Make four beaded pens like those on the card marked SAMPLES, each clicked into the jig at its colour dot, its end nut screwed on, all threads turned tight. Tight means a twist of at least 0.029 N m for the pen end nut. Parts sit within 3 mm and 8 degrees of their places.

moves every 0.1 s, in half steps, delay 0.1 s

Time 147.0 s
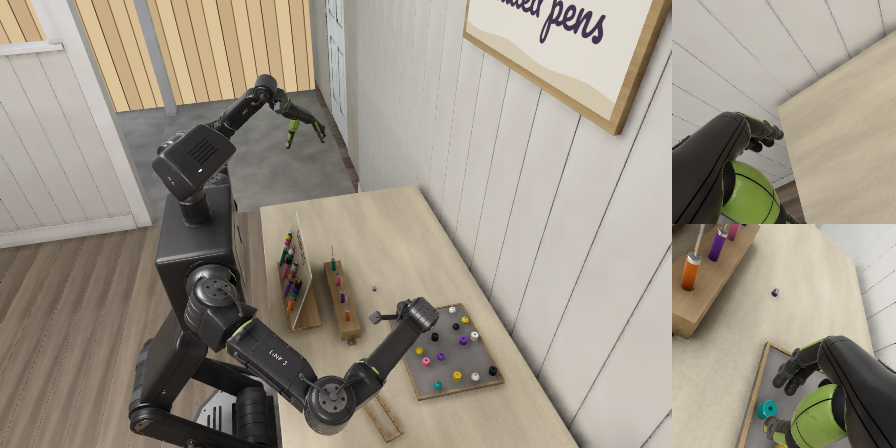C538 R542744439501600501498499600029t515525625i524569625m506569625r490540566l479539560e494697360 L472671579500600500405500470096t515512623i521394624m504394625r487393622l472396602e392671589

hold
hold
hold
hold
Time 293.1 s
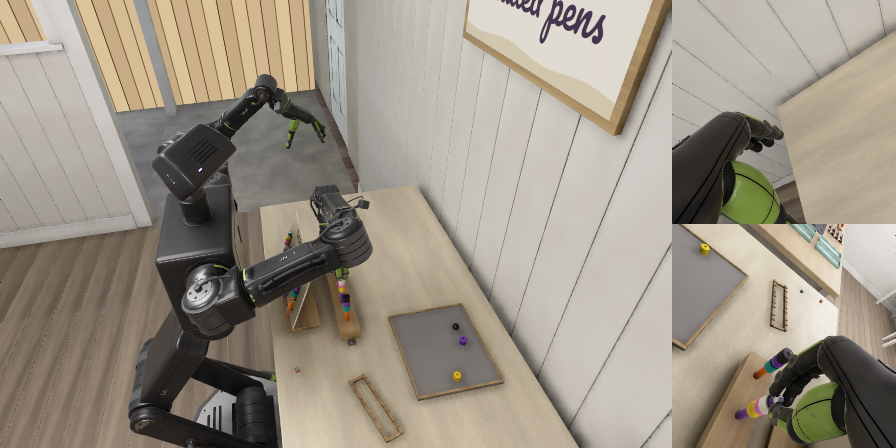C538 R499719473500600500505500400004t515538624i524558625m506556625r489542556l478542551e505653427 L472671579500600500405500470096t515512623i521394624m504394625r487393622l472396602e392671589

R500498498500608500500
R502498498502608500500
R502500496502608500500
R501500494500608500500
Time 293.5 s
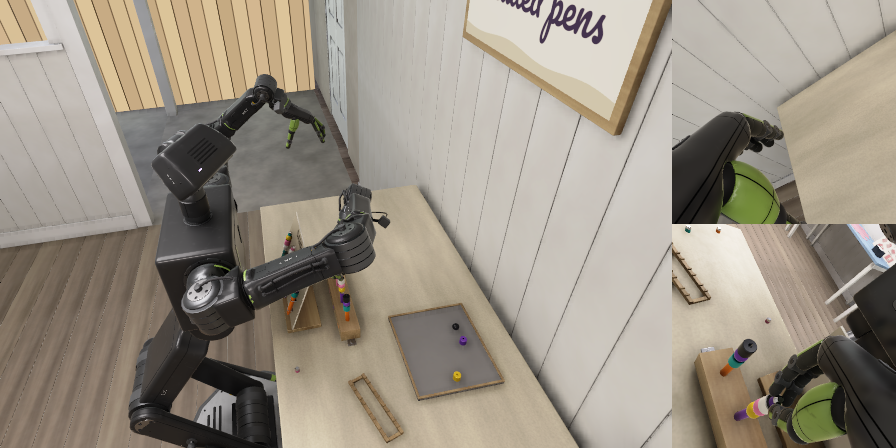C538 R499719473500600500431500428004t515538624i524558625m506556625r489542556l478542551e506654422 L471671579500600500405500470096t515512623i521394624m504394625r487393622l472396602e392671589

R501498494500608500500
R499498494500608498500
R499498494500608498500
R497498494502608500500
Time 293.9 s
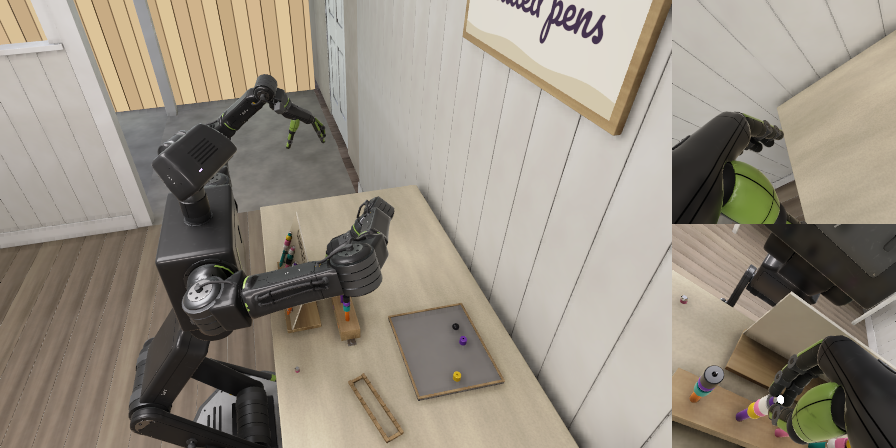C538 R500719472501600500400501501004t515538624i524558625m506556625r489542556l478542551e508654406 L472671579500600500405500470096t515512623i521394624m504394625r487393622l472396602e392671589

R497498494502608500500
R497500494502608498500
R498500496502608498500
R494498497502606498500e445400478
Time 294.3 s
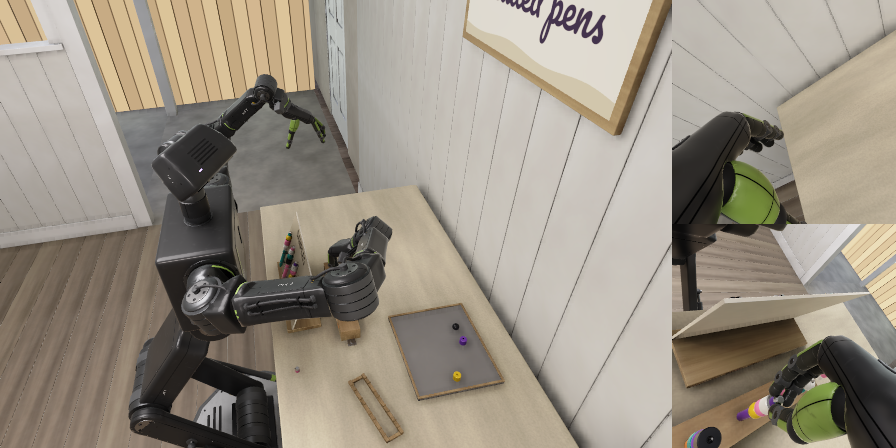C538 R500719472500600499432501574004t515538624i524558625m506556625r489542556l478542551e504648387 L472671579500600500405500470096t515512623i521394624m504394625r487393622l472396602e392671589

R492498499500604498500
R492498499500590500500
R496496496502570498500
R499496494502540498500
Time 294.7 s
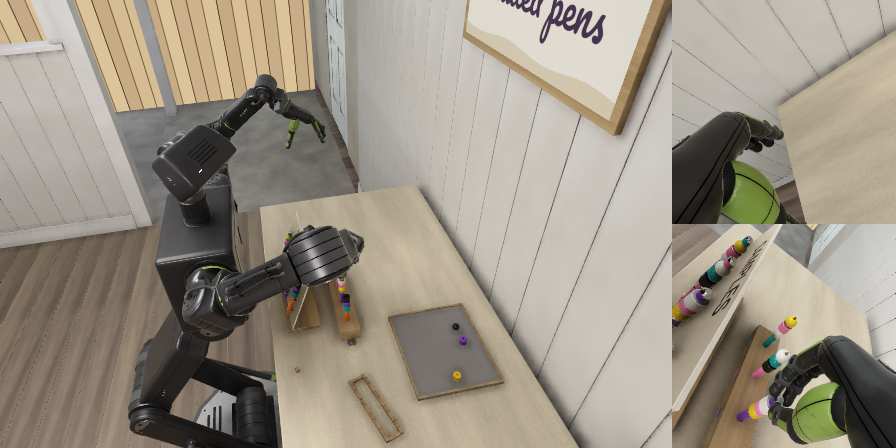C538 R499719472500600500507500600004t515538624i524558625m506556625r489542556l478542551e487618395 L471671579500600500405500470096t515512623i521394624m504394625r487393622l472396602e392671589

hold
hold
hold
hold
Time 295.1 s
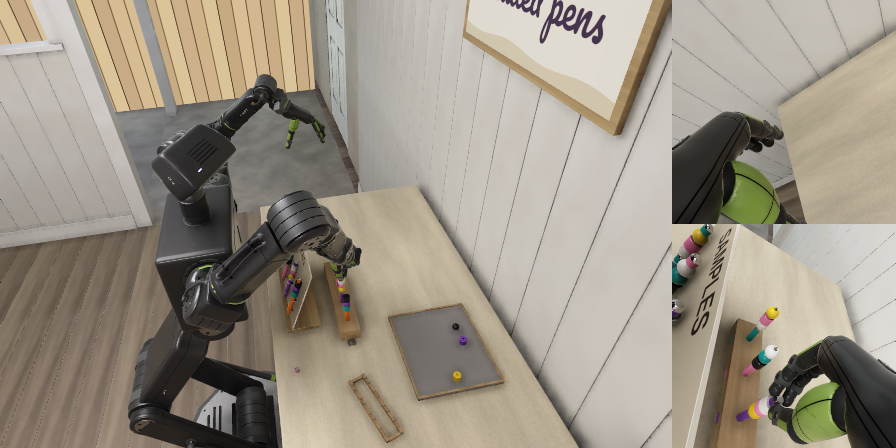C538 R499719472500600501519499598004t515538624i524558625m506556625r489542556l478542551e484616398 L472671579500600500405500470096t515512623i521394624m504394625r487393622l472396602e393671589

Rt501504499i499497499m500498499
R498496500500494498500t500501500i500499500m500499500
R498496500500470500500t500498500i500502500m500502500e532538462
R498498500500442500500t500496500i500504500m500504500e564586426
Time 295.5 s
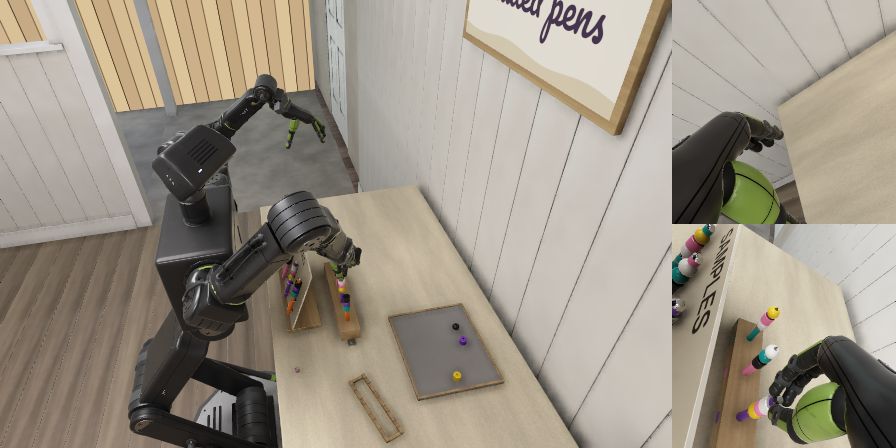C538 R499719472501600500517500599005t515537624i524558625m506556625r489542556l478542551e485616397 L472671579500600500405500470096t515512623i521394624m504394625r487393622l472396602e392671589

R502500498500416500500t500492500i500507500m500509500r500499502l500499501
R505500493500400500500t500492500i500505500m500509500r500499504l500499504
R504498496500392500500t500495500m500506500l501497504
R500498500500390500500m500502500r500499506l501499505
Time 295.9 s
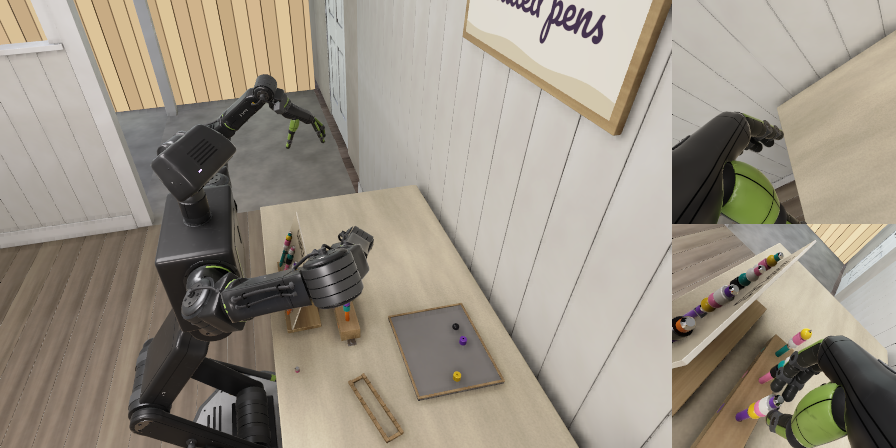C538 R499718472501600500460500592019t515530624i524564625m506563625r490541558l478541552e500639384 L472671578500600501405500470096t515512623i521394624m504394625r487393622l472396602e392671589

R496498502500390502500
R494500501500390502500r500500504l500500503e526536586
R496500498500392500500r500500502
R496498498500392500500r500500502l500500502
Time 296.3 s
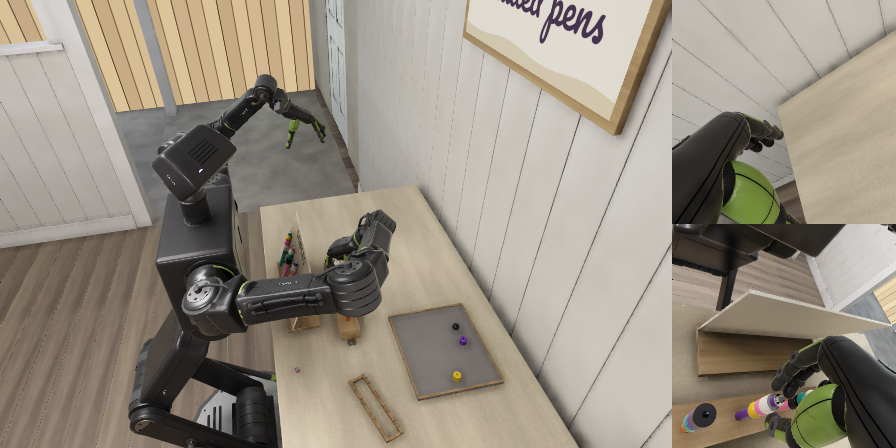C538 R500718472501600501406500533022t515528624i524565625m506565625r490541563l478540557e508653396 L472672579500600500405500470096t515512623i521394624m504394625r487393622l472396602e392671589

R496498498500390500500l501500502
R496500500498390498500r500500502e489488594
R496500500498390496500
R496498500500390496500
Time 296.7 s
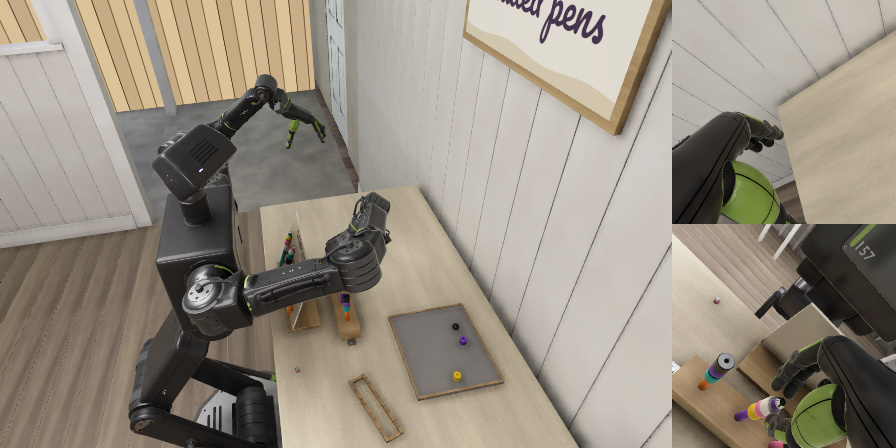C538 R500719472499600502411500455022t515528624i524565625m506565625r490541565l479539559e508655415 L472672579500600500405500470096t515512623i521394624m504394625r487393622l472396602e392671589

R496498498500390498500e484486554
R496498498498390498500
R496500496498392498500e493498525
R498498498500392498500
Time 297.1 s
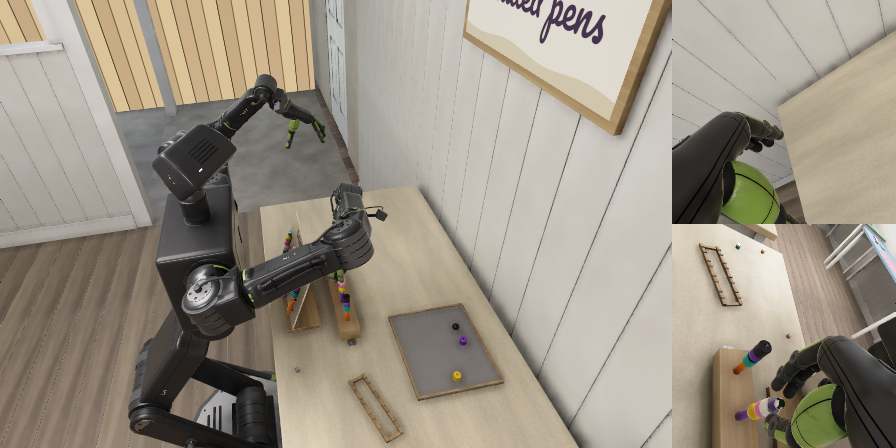C538 R499719472500600501472501404022t515528624i524565625m506565625r490541566l479539560e505652426 L472671579500600500405500470096t515512623i521394624m504394625r487393622l472396602e392671589

R498498498502392500500e488466501
R498498498500392500500e479440494
R498498496500392498500
R498498496500392500500e497470460
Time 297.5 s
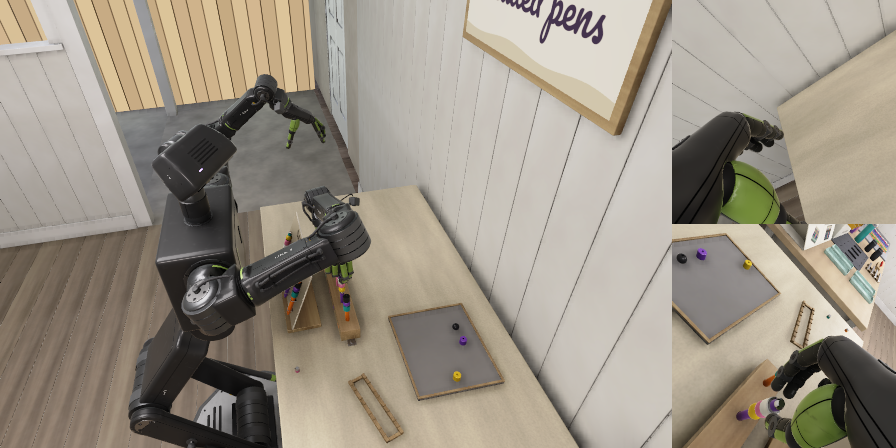C538 R499719472500600500560501420022t515528624i524565625m506565625r490541566l479539560e502644424 L472672579500600500405500470096t515512623i521394624m504394625r487393622l472396602e393671589

R498498496500392500500
R497498494500392500500e512500426
R498498496500392500500
R500498496502394500500
